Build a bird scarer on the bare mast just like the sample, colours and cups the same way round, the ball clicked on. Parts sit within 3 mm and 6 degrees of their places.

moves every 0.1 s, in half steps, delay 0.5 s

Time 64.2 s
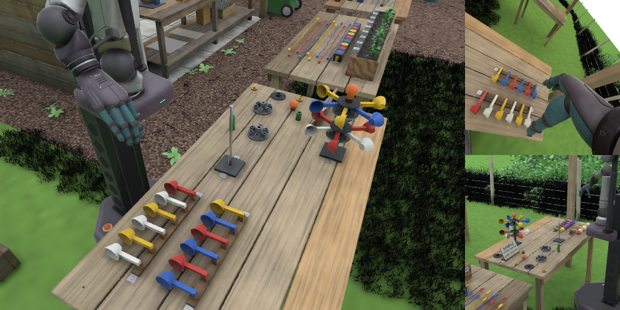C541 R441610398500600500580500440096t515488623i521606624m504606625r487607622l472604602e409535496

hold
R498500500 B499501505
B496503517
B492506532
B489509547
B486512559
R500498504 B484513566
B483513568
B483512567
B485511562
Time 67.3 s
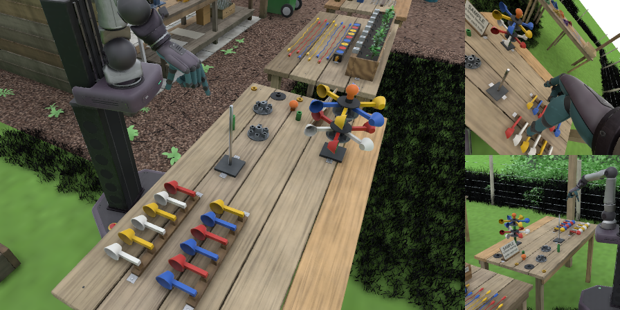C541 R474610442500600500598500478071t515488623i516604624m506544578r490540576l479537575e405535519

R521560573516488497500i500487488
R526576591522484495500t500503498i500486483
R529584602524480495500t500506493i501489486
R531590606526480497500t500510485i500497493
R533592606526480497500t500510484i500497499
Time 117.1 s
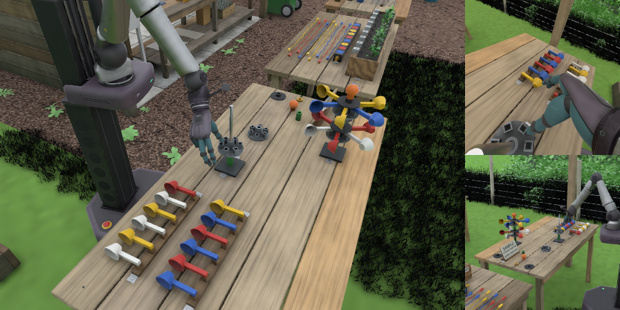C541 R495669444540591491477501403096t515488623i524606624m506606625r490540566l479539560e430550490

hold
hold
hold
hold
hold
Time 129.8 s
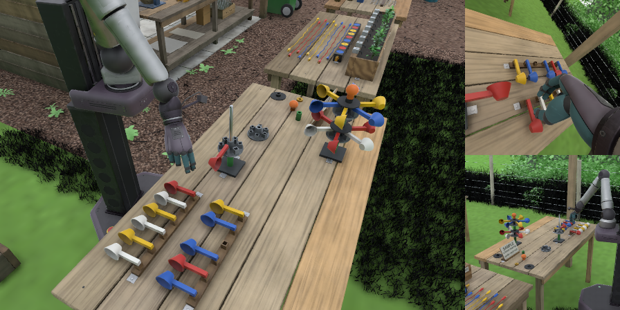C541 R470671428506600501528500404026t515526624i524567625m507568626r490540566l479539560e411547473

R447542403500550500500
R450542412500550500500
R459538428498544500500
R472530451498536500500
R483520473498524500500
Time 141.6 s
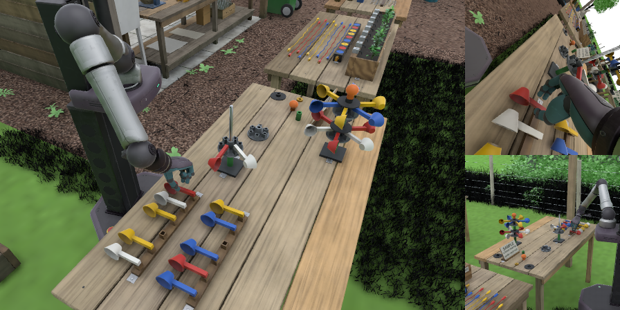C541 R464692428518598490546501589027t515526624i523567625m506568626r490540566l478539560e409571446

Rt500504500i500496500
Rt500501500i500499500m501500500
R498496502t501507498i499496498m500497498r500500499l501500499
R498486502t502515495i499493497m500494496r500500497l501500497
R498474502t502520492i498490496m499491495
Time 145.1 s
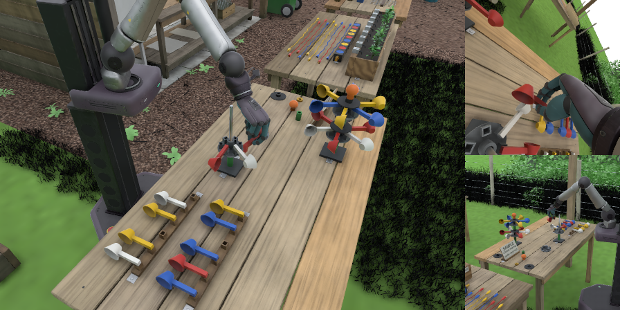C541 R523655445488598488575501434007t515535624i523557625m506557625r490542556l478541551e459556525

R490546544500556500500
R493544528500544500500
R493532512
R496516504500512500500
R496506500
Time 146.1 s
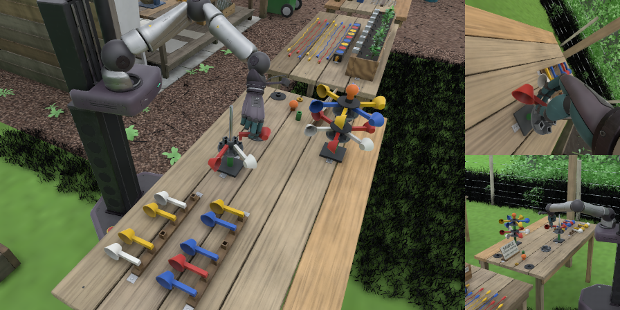C541 R523667467483599499505499400007t515535624i523557625m506557625r490542556l478541551e472592560

R498498498
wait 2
R498502498500500496500
R498508498500498494500
R496516498500498494500
R496524498
R496528498
R498528500
R498522500
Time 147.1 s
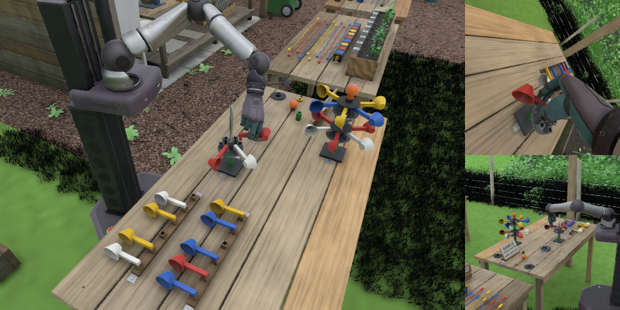C541 R523668467484599499505500400007t515535624i523557625m506557625r490542556l478541551e472592560

R498516500
R498510498
hold
hold
hold
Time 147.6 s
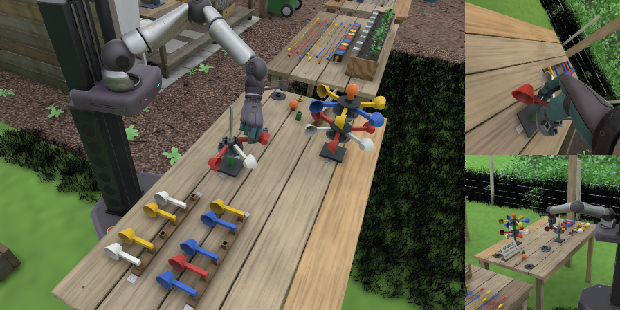C541 R523673467486599499506500400007t515535624i523557625m506557625r490542556l478541551e473593560

R498500500t501514496i499492498m500494498l500501500
R498502500t500505499i500497499m500498499e502508502
Rt500499500i500501500m500501500l500499500e502510502
R498498498t500497500i500503500m500503500l500499500
R500478498t500495500i500505500m500505500
R502460498t500492500i500509500m500509500r500499502l500500503
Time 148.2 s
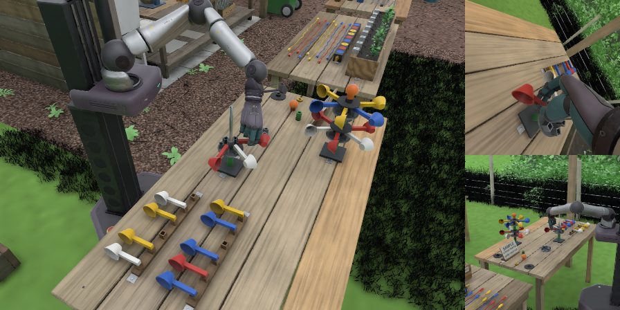C541 R523675467486599499506499400007t515535624i523557625m506557625r490542556l478541551e473595560

R504452498t500495500m500507500r500498506l501499503
R504456498500496500500r500500505l501499506
R502462490500488500500r500499503
R503464478500478500500r500500502l501500504
R498466452500468500500r500500502l500500502
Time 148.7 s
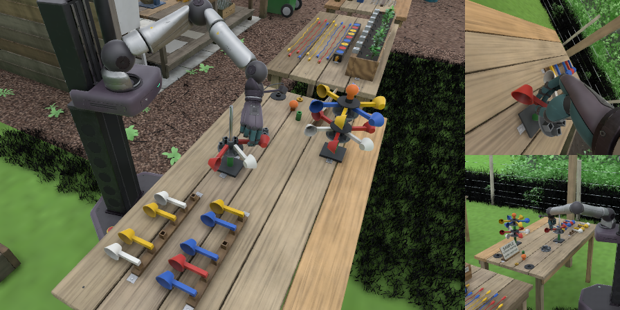C541 R523675467486599499506500400013t515532624i524560625m506560625r490542556l478541551e473595560

R496472424500462500500r500500502
R487484393500456500500r500500502l500500501
R480498373500452500500r500500502
R470512366500450500500r500500502
R462522368500450500500
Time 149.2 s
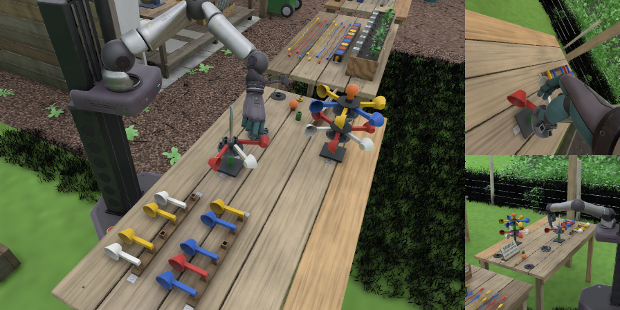C541 R525666466486599498511499401026t515527624i524568626m506567625r490541562l479539558e471589559

R454528380500450500500
R449530391498448500500
R446530409498450500500
R448528423498452498500e413444314
R447526437498452498500e398460321
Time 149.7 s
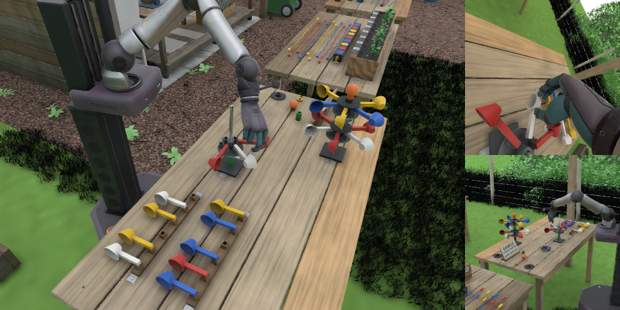C541 R523664445486599494541500409026t515527624i524568626m506567625r490541565l478539559e472575540

R446524447498452498500
R444522455498452500500
R444520461498450500500
R444520467498450498500
R443520471498450498500
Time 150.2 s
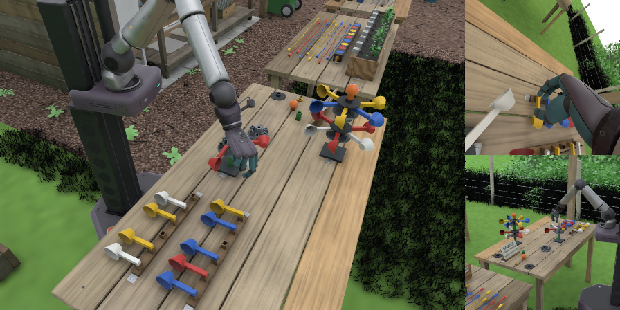C541 R513671423488599490570501429026t515527624i524568626m506567625r490541566l478539559e462560502

R443518477500448498500
R443518483500448498500
R443516487500448498500e389542431
R440516491498450498500
R442516495498450498500
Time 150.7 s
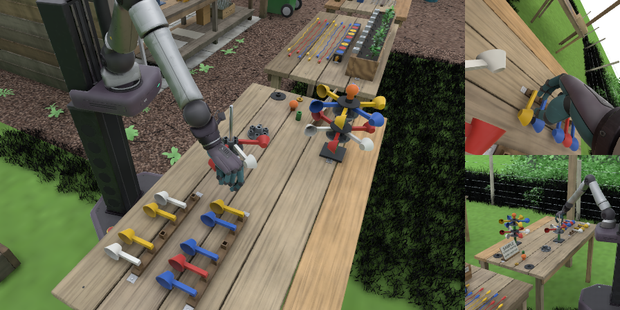C541 R502676414492599485590501457026t515527624i524568626m506567625r490541566l478539559e437558469

R442516497498450500500
R444514499500448500500
R444512503500448500500
R446512505500448500500
R446512507500450500500
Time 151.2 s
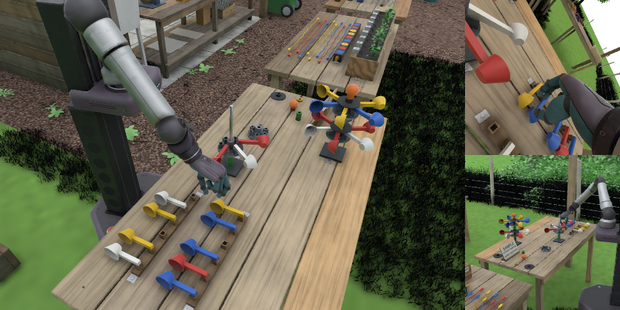C541 R492680410497598483599500488026t515527624i524568626m506567625r490541566l478539559e412565451

R445512509500450500500
R447510511500450498500
R447508511498448498500
R447508513498450500500
R449508514498450500500
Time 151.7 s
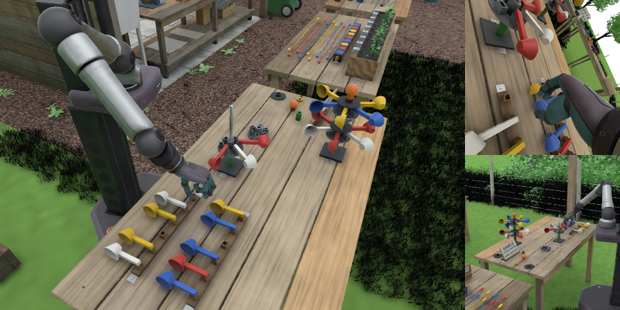C541 R479684410505598482596500528026t515527624i524568626m506567625r490541566l478539559e398573445

R451508516500450500500
R451508516500450500500
R453508516500452500500
R461510514500458500500
R471510513500466500500
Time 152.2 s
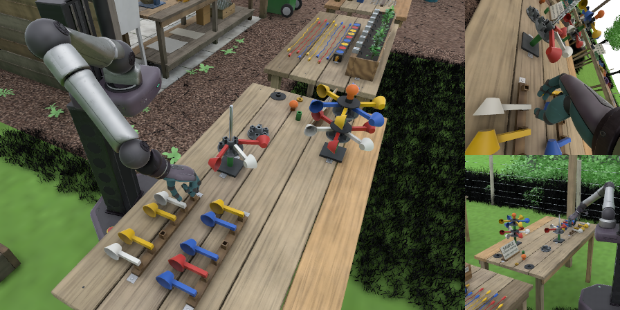C541 R469686412512598484580500561026t515527624i524568626m506567625r490541566l478539559e390578442

R482508509500478500500
R490504506500488500500
hold
hold
hold
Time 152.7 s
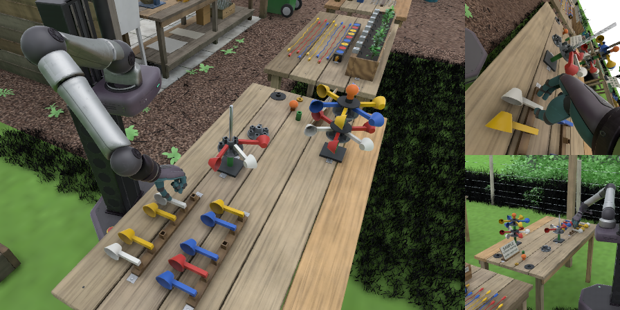C541 R460688415517598489554500584026t515527624i524568626m506567625r490541566l478539559e387582441

hold
hold
R502500504
R502500506
hold
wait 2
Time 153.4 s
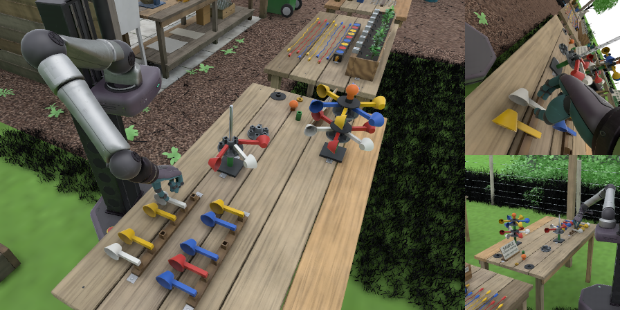C541 R457689416518598491546500589026t515527624i524568626m506567625r490541566l478539559e387584440

hold
R500508502
R502518500498502500500
R504528498
R506534498t500504500i500494500m500496500
R506530498
R504522500t500504500i500494500m500496500
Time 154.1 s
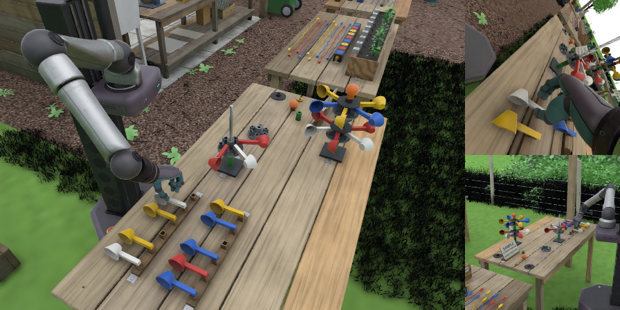C541 R457689416518598491546500589026t515527624i524568626m506567625r490541566l478539559e387584440

R502512500t500504500i500494500m500496500
Ri500494500m500496500
Rt500504500m500496500
Rt500504500m500496500
Rt500502499i499497499m500499500
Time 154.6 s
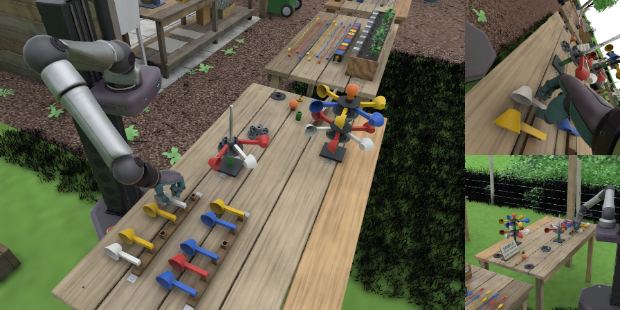C541 R458695416518598490546500589020t515529624i524563626m506565625r490541566l478539559e388587438

R500496502t501509497i498493497m500497498r500500498l500500499
R498486502t502516494i498489496m499494497r500500497l501500497
R498472504t502519493i498489496m499493496
R498452506r500500497
R499434512500496500500m500493497r500500497l501500498
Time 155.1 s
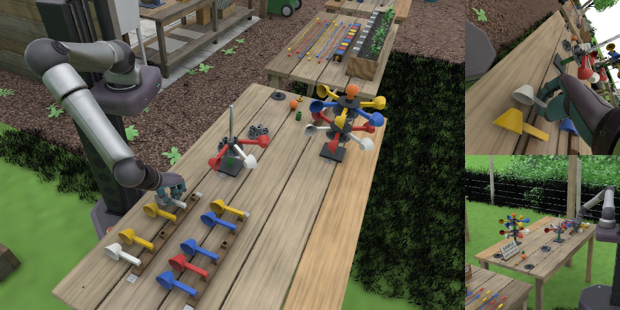C541 R459696415518598490546501589010t515533625i524558626m506559625r490541566l478539559e388588437

R508418536502490500500i498489496l500500498
R521410565502482500500r500500497l500500498
R532414592504474500500l500500498
R539426610504468500500r500501497l500501498
R546440620504464502500
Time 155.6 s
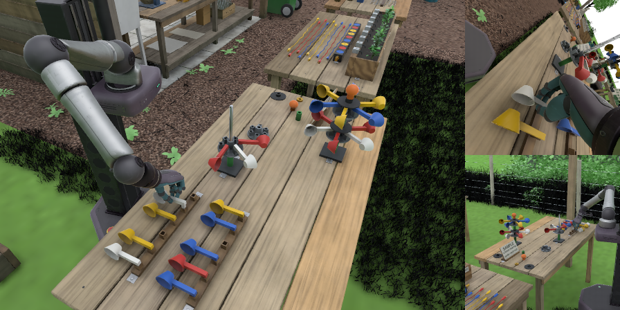C541 R459693415518598490547501589007t514535624i524556625m506558624r490541563l479539557e388586439

R552450627504460502500
R558460627506460502500t504518494r499501498l500501498
R564468623506460502500
R573476616506462502500
R577482606504466502500
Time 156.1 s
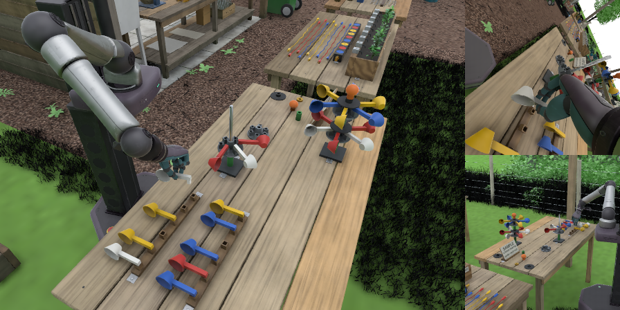C541 R463676428519598494535499594007t514535624i524556626m506558624r490541559l479540553e389574445

R570490583502474502500
R555500559502482502500
R532502534
hold
hold
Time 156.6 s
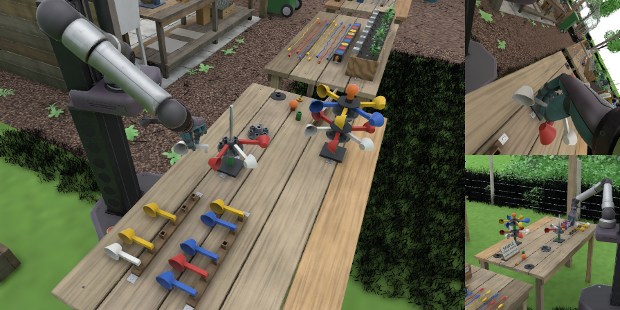C541 R475668454518598502507497600007t515535624i524556626m506558624r490542556l478541551e400568448

R500498502500500498500
R500500502
hold
hold
R498500500502504500500
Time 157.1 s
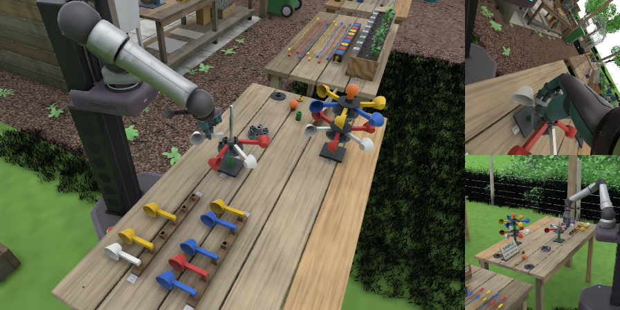C541 R486668465516599505495495600007t515535624i524556626m506558624r490542556l478541551e410569448

R498502498504510502500
R500504498506512502500
R500508498506512504500
R500514500504510502500
R498522500
R498528502
R498530502
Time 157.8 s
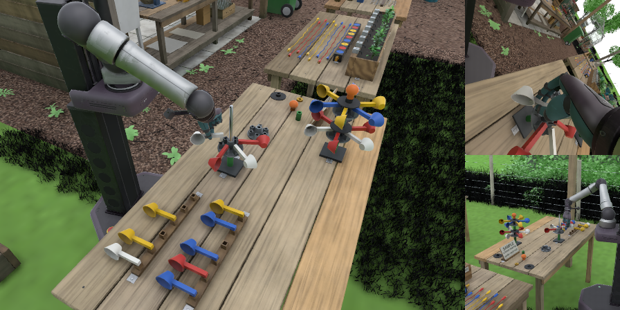C541 R486668466517598506496494600007t515535624i524556626m506558624r490542556l478541551e410570447

R498526502
R502520502
hold
hold
hold
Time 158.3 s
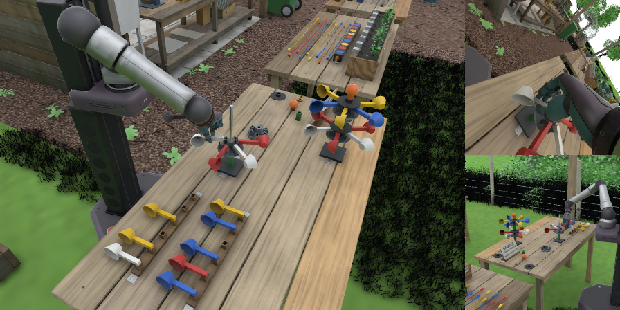C541 R487671465515599508503492600007t515535624i524556626m506558624r490542556l478541551e410572445

hold
R504498500i497488495r500501500
R504496500
R506494500
R506492500
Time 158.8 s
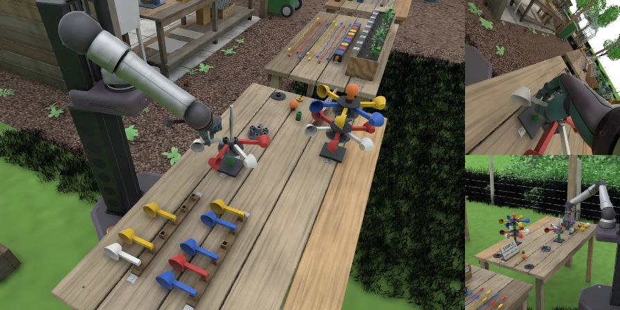C541 R486675465515598508503491600007t517535624i525556626m506558624r490542556l478541551e411574444

R508492500
R508490502t500518493
R508492502
R508492502
hold
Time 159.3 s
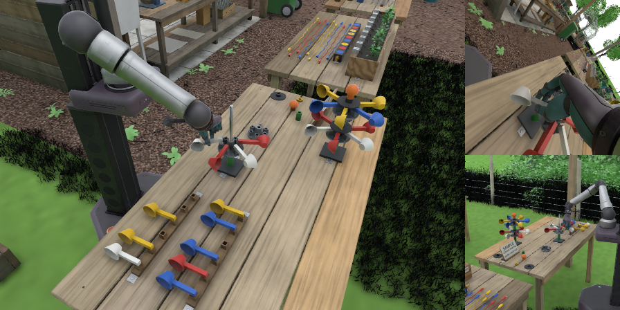C541 R486674465515598508503491600007t517535624i525556626m506558624r490543556l478541551e411574444

hold
hold
hold
R506498500500500504500
R508498500500500508500
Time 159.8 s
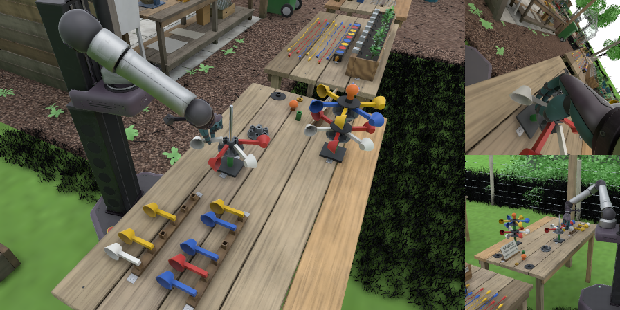C541 R486673465515599508503491600007t517535624i525556626m506558625r490543556l478541551e411573445

R508498502499498512500
R508498502499498514500
R508498502497500514500t499517494i496488495
R508498500497500512500
hold
hold
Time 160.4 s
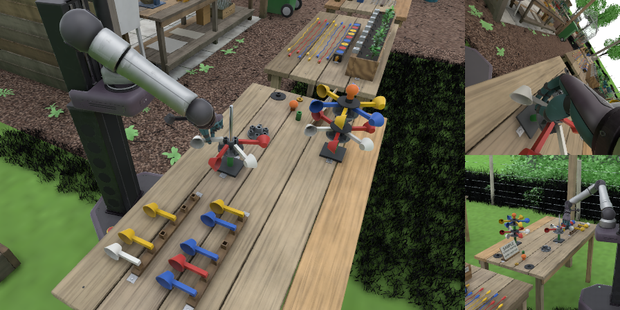C541 R487672465513599508503491600007t517535624i525556626m506558625r490543556l478541551e412573445

hold
R506500502500500500500
hold
hold
R502500500
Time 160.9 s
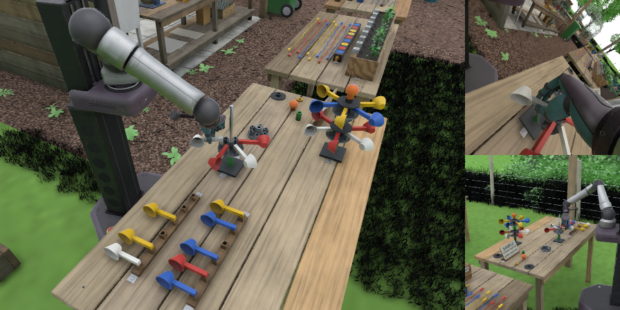C541 R487672465504600508503492600007t516535624i524556626m506558624r490543556l478541551e417573446

R500500500
hold
R500500502
hold
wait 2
R498500502t499517494m500494498
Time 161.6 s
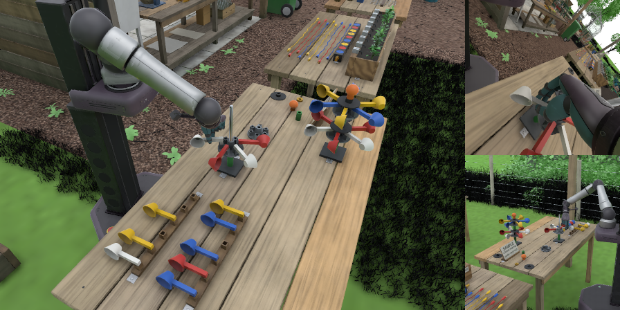C541 R487672465503600508504492600007t516535624i523556626m506558624r490543556l478541551e417573446

R496500502
R496502502
R496504502
R498506502
R498508500
R498510500
R500512500
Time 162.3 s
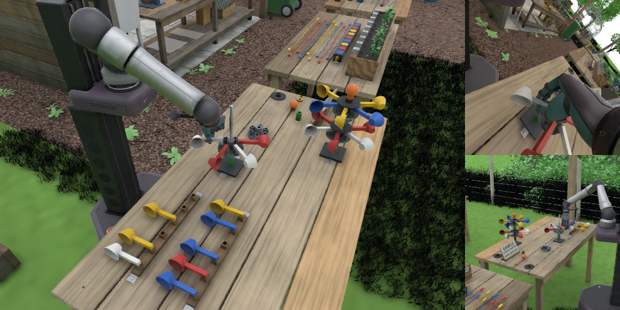C541 R486672465503600508504492600007t514535624i523556625m507558625r490543556l478541551e417572446

R500514502
R500512502
R498508502
R498504502t501517494i498489496m499493496
hold
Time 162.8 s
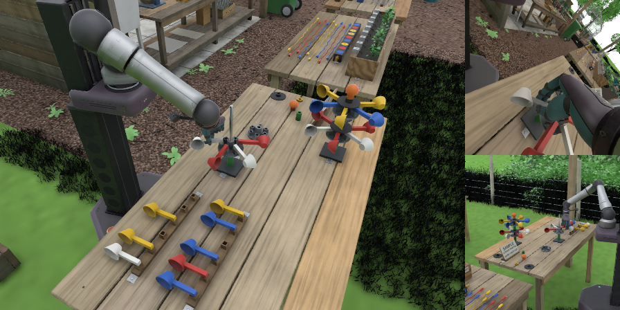C541 R486674465503600508504492600007t514535624i523556625m507558625r490543556l478541551e417573446

hold
hold
R498502502t501509497i499494498m500496498
R498504502t500499500i500500499m500500501
Rt500498500i500502500m500502500
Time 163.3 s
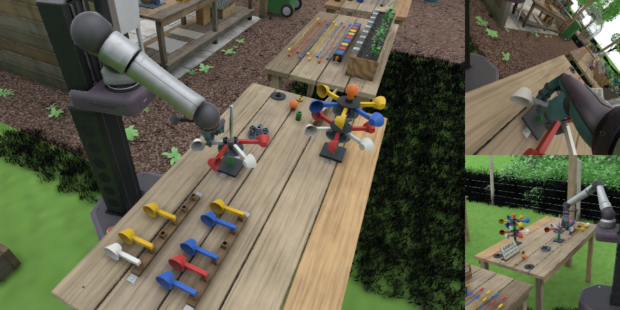C541 R486676465503600508504492600007t514535624i523556625m507558625r490543556l478541551e417574445

R498500502t500496500i500504500m500504500
R498480500t500492500i500511500m500509500r500499502l500499501
R498458498t501492500m500507500r500499504l501497503
R494444496t501496501l501498505
R492446494i500502500m500501500r500499506
R492462496r500499505
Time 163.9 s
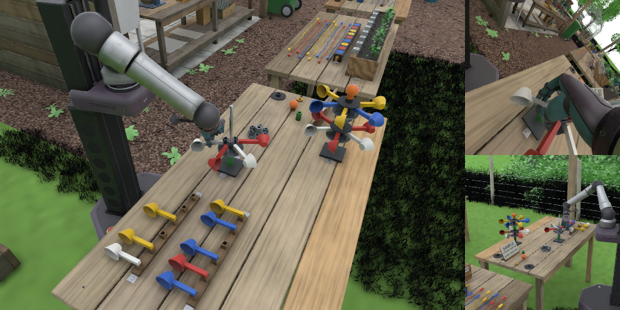C541 R486676465503600508504492600010t514533624i524557625m507559625r490543556l478541551e417575445

Rr500499505l500500502
Rr500500502
R498496502r500500502l500500502
hold
Rl501500502
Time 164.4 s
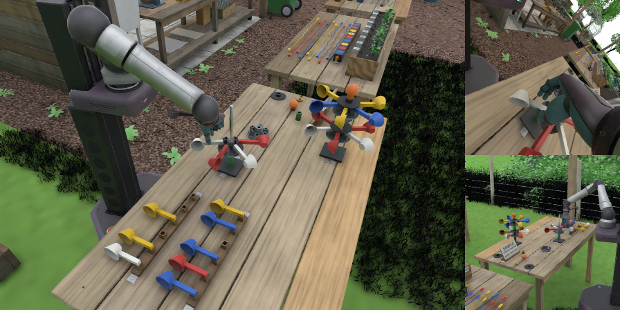C541 R486669464504600508504492600027t515526624i524568625m507567625r490541561l479539555e415571447

hold
Rl500500501
R498498500
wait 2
B500496500
R496500502 B502486500
B505471500
B508457500
B510448500
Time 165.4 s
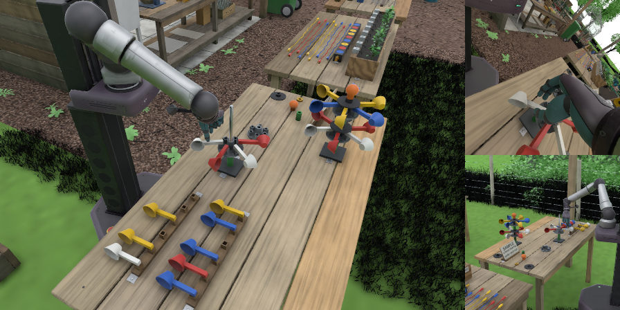C541 R485666464503600508504492600026t515526625i524568625m507567625r490540566l478539559e414569448

B511444500
B510447500
R500498502 B508455500
B506467500
B503481500
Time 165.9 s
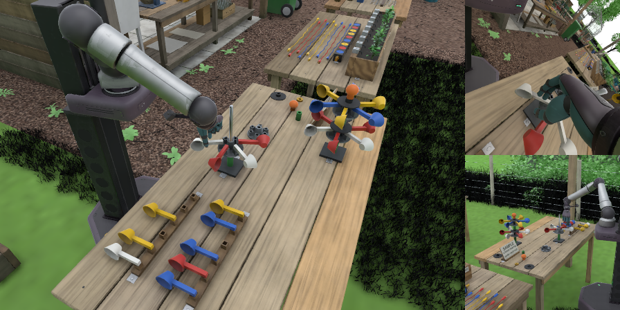C541 R484666453503600507503493600026t515526625i524568625m507567625r490540566l478539559e414569437

hold
hold
hold
hold
hold
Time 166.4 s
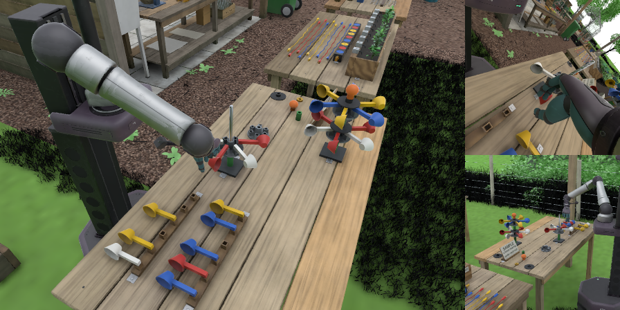C541 R483667425503600508504492600026t515526625i524568625m507567625r490540566l478539559e413569410

hold
hold
hold
R487504487500502500500
R471510469498504498500
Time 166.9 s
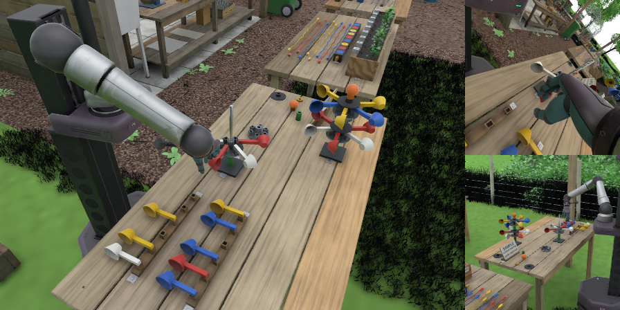C541 R483666425503600507504492600026t515526625i524568625m507567625r490540566l478539559e412569409

R449520441498508496500
R432528421496512494500
R416534406496518494500
R409534398496520492500
R405534395494522492500
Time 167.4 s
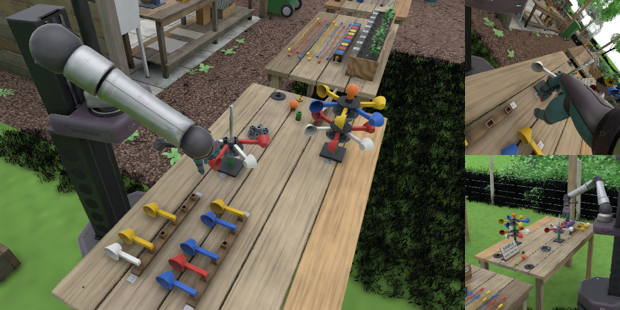C541 R483667424503600508504492600026t515526625i524568625m507567625r490540566l478539559e412569409

R403534395494522492500
R403536397492524492500
R401536397492524492500
R401536399492526492500
R401538399492526492500
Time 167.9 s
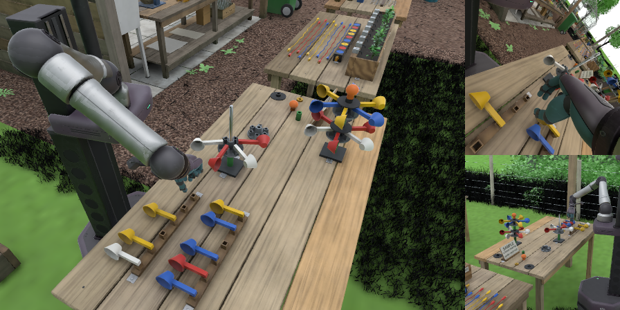C541 R470672408508600505513494599026t515526625i524568625m507567625r490540566l478539559e401571406

R405538403492526492500
R410540410492524494500
R427538426492520496500
R447532445494514496500
R469520468494508498500
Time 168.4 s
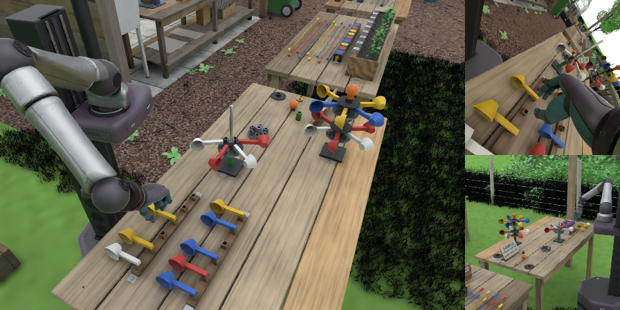C541 R450680386515599499529497596026t515526625i524568625m507567625r490540566l478539559e385576405

hold
R496502496498502500500
R500500500
hold
hold
